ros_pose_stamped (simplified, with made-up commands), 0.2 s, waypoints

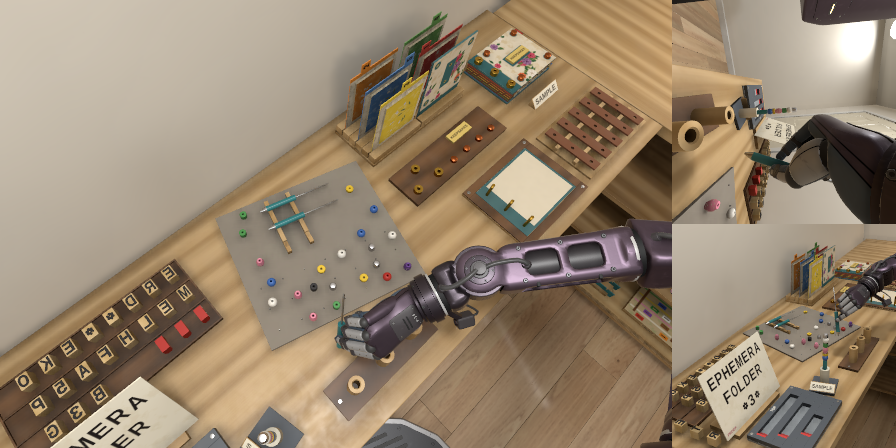R 373 -3 121, 41 62 -67, -59 74 33, 1, tips 13 29 104, 13 48 106, 5 37 56, -8 34 50, -18 34 45. Camera 269 70 737, 39 -18 -90, -37 -93 3
pose: {position: {x: 0.3727, y: -0.0032, z: 0.1213}, orientation: {x: -0.240, y: 0.880, z: 0.270, w: 0.308}}
gripper: {position: 0.0007}
thumb: {thumb_x: 0.0128, thumb_y: 0.0292, thumb_z: 0.1043}
index: {index_x: 0.0133, index_y: 0.0482, index_z: 0.1056}
middle: {middle_x: 0.0053, middle_y: 0.0370, middle_z: 0.0564}
ring: {ring_x: -0.0083, ring_y: 0.0345, ring_z: 0.0501}
little: {little_x: -0.0183, little_y: 0.0336, little_z: 0.0453}

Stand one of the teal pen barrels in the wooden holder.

pose: {position: {x: 0.3142, y: -0.0016, z: 0.1263}, orientation: {x: -0.429, y: 0.778, z: 0.240, w: 0.390}}
gripper: {position: 0.0000}
thumb: {thumb_x: 0.0129, thumb_y: 0.0335, thumb_z: 0.1034}
index: {index_x: 0.0137, index_y: 0.0443, index_z: 0.1044}
middle: {middle_x: 0.0052, middle_y: 0.0368, middle_z: 0.0572}
ring: {ring_x: -0.0082, ring_y: 0.0338, ring_z: 0.0512}
little: {little_x: -0.0179, little_y: 0.0329, little_z: 0.0461}
